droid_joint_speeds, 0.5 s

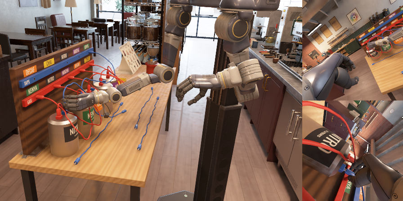R joints -8 17 3 53 -2 17 -85, 670 -179 239, 85 -52 -8, 52 85 3, 11, tips 14 33 124, 20 59 126, 3 59 126, -13 54 122, -28 54 109. L joints -5 -25 67 129 89 -93 -57, 285 269 398, 37 -31 -88, -78 41 -47, 27, tips 15 -26 124, 21 -67 125, 4 -68 125, -13 -68 121, -27 -70 109. Torso joints 825. Base. Camera 743 1010 734, -37 -85 -37, -92 38 4

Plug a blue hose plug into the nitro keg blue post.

[0.01, -0.01, -0.02, 0.04, -0.02, -0.04, 0.01, 1.00, 0.000, 0.000, 0.000, 0.000, 0.000, 0.000, 0.000, 0.000, 0.000, 0.000, 0.000, 0.000, 0.000, 0.000, 0.000, 0.00, 0.00, 0.00, 0.00, 0.00, 0.00, 0.00, 0.72, 0.000, 0.000, 0.000, 0.000, 0.000, 0.000, 0.000, 0.000, 0.000, 0.000, 0.000, 0.000, 0.000, 0.000, 0.000, 0.000, 0.000, 0.000, 0.000]
